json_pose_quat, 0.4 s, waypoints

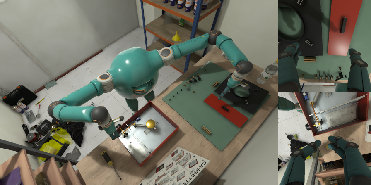R 402 -297 205, 0 -1 -100, 100 1 0, 17, tips 0 -18 145, 12 17 147, -12 16 146. L 460 466 105, -1 -1 -100, 23 -97 0, 126, tips 0 75 146, 12 -74 146, -12 -74 146. Base. Camera 732 -189 972, -54 13 -83, 43 89 -13
{"right": {"position": [0.402, -0.297, 0.205], "rotation": [0.002, 0.702, 0.712, -0.003], "gripper": 0.017, "thumb": [0.000, -0.018, 0.145], "index": [0.012, 0.017, 0.147], "middle": [-0.012, 0.016, 0.146]}, "left": {"position": [0.460, 0.466, 0.105], "rotation": [0.002, 0.993, 0.114, -0.007], "gripper": 0.126, "thumb": [0.000, 0.075, 0.146], "index": [0.012, -0.074, 0.146], "middle": [-0.012, -0.074, 0.146]}, "base": [0.000, 0.000, 0.000]}

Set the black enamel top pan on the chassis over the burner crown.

{"right": {"rotation": [0.001, 0.702, 0.712, -0.003], "gripper": 0.018, "thumb": [0.000, -0.017, 0.145], "index": [0.012, 0.018, 0.147], "middle": [-0.012, 0.017, 0.146]}, "left": {"position": [0.484, 0.606, 0.078], "rotation": [0.001, 0.988, 0.152, -0.002]}}
